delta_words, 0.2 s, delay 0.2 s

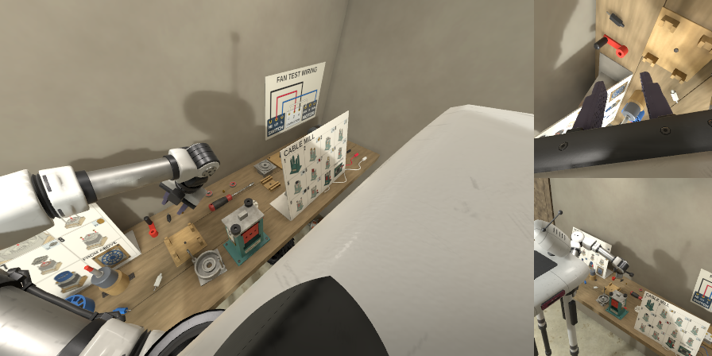R -288 442 337, -60 80 1, 77 58 -28, 42. Base. Camera 607, 0 69 72, 100 0 0

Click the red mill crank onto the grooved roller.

R left 35 down 18 near 1 tipaway 21 ccw 25 tipleft 6 B500500500
